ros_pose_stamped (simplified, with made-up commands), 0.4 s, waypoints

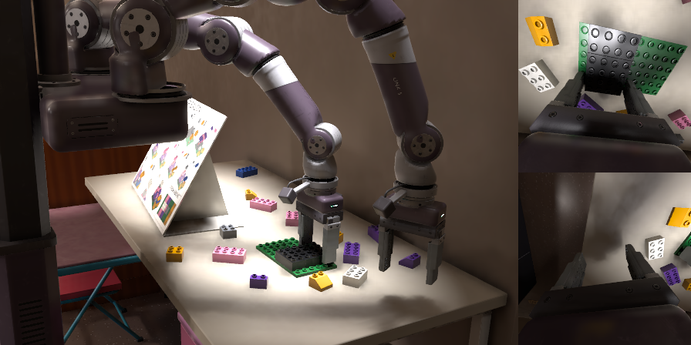R 419 -441 69, 1 0 -100, -43 90 0, 72. L 388 -219 26, 0 0 -100, 0 100 0, 72. Base. Camera -235 -1084 481, 47 84 -27, 87 -48 2
right_pose: {position: {x: 0.4186, y: -0.4412, z: 0.0692}, orientation: {x: -0.219, y: 0.976, z: -0.001, w: 0.002}}
right_gripper: {position: 0.0725}
left_pose: {position: {x: 0.3876, y: -0.2187, z: 0.0260}, orientation: {x: -0.002, y: 1.000, z: 0.002, w: 0.001}}
left_gripper: {position: 0.0725}
base: {forward: 0.0000, left: 0.0000, turn_left: 0.000}

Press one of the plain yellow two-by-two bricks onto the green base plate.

right_pose: {position: {x: 0.4184, y: -0.4407, z: 0.0706}, orientation: {x: -0.219, y: 0.976, z: -0.002, w: 0.003}}
left_pose: {position: {x: 0.3876, y: -0.2187, z: 0.0340}, orientation: {x: 0.003, y: 1.000, z: -0.004, w: 0.002}}
base: {forward: 0.0004, left: -0.0003, turn_left: 0.000}
